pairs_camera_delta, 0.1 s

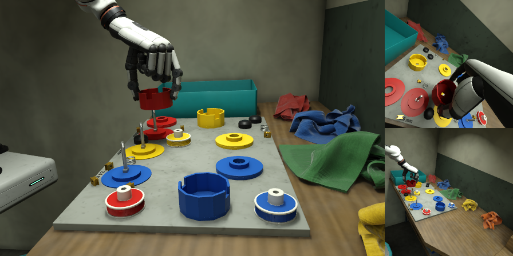R -94 -91 780, 6 96 29, 97 1 -24, 53, tips 22 14 177, 21 114 178, 9 64 89, -14 61 79, -31 60 72. Base. Camera 1095, -5 -95 -30

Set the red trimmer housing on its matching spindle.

position x=-11 y=-8 z=+39 rotation rx=+0.3 ry=-4.0 rz=-0.8 grip=-15 thumb thumb_x=+1 thumb_y=+17 thumb_z=-1 index index_x=+1 index_y=-16 index_z=-2 middle middle_x=+0 middle_y=-1 middle_z=+0 ring ring_x=+0 ring_y=+0 ring_z=+0 little little_x=+1 little_y=+0 little_z=+0 | base forward=+0 left=+0 turn_left=+0.0
